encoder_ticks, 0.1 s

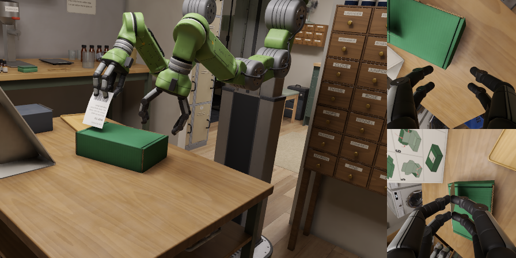R joints -10 9 36 88 44 -123 -139, 632 -94 1041, 54 12 -83, -81 -18 -55, 0, tips 19 -7 147, 18 4 146, -18 6 144, -18 -5 146. L joints 0 15 52 52 67 -142 8, 616 147 1009, 15 -19 -97, -59 77 -24, 70, tips 18 43 146, 18 -43 147, -18 -43 146, -18 42 146. Torso joints 745. Base. Camera 1255 778 1277, -74 -60 -30, -65 76 9
1936,2153,2454,3047,2551,651,463,0,19,-7,147,18,4,146,-18,6,144,-18,-5,146,2045,2215,2644,2644,2814,430,2141,70,18,43,146,18,-43,147,-18,-43,146,-18,42,146,745,0,0,2048

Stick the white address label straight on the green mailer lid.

1865,2140,2441,3068,2501,706,461,0,19,8,139,18,-13,138,-18,-6,138,-18,12,136,2045,2215,2644,2644,2814,430,2140,70,18,43,146,18,-43,146,-18,-42,146,-18,42,146,745,0,0,2048
